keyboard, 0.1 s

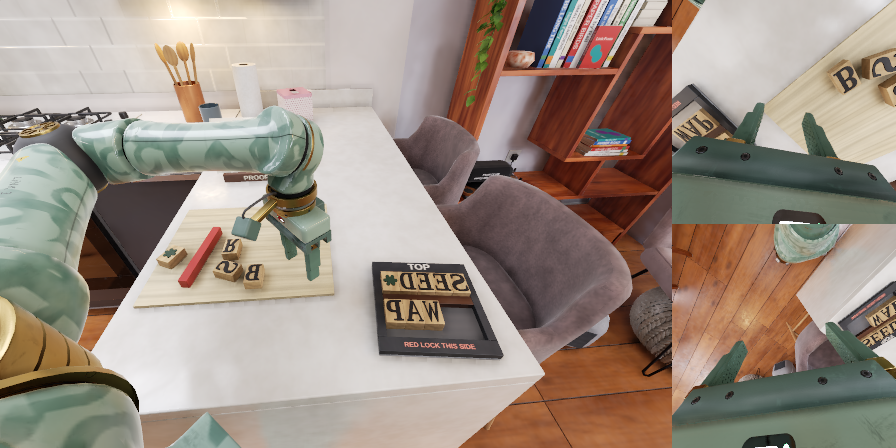R 336 178 1, 0 100 0, -83 0 56, 110. L -59 341 314, 1 100 0, -66 1 75, 54. Base. Head 34 39. Camera 432, 0 63 77, 100 0 0

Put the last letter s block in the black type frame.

L> a27 f3 w6 q6
